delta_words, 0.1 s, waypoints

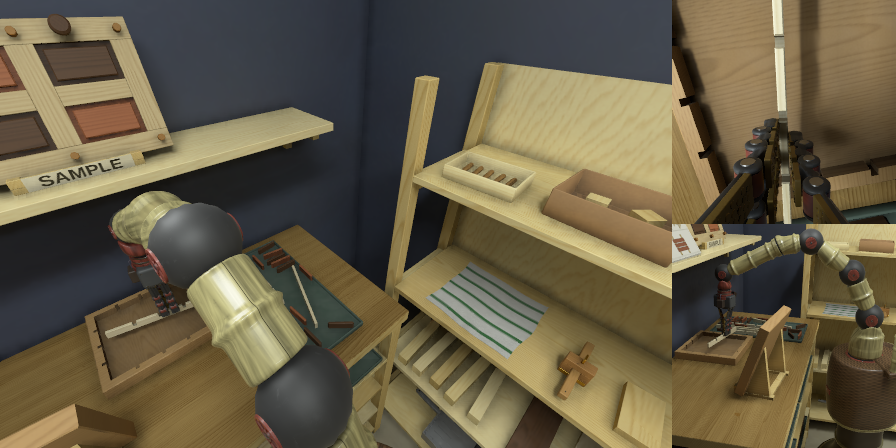R -461 689 556, 0 100 -2, -51 1 86, 7. Base. Camera 771, 0 59 81, 100 0 0

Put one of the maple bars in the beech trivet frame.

R left 38 down 3 ccw 9 tipleft 1 close 7 B500500500
